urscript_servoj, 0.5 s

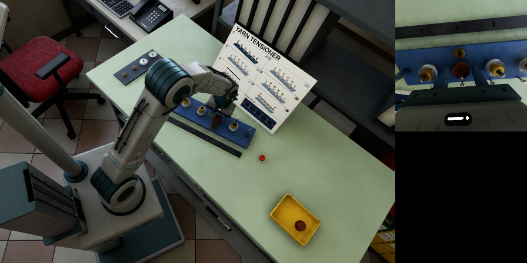R joints -20 34 -3 105 3 42 -21, 536 156 48, 0 0 -100, -61 80 0, 52. Torso joints 511. Base. Camera 145 -299 1040, 25 38 -89, 90 -42 7
servoj([-0.3550, 0.5847, -0.0520, 1.8322, 0.0484, 0.7281, -0.3752])
rq_move(135)
set_torso([0.511])
set_base([0.000, 0.000, 0.0000])

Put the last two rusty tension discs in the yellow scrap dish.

servoj([-0.3538, 0.5889, -0.0512, 1.8339, 0.0481, 0.7221, -0.3756])
rq_move(172)
set_base([0.000, 0.000, -0.0004])
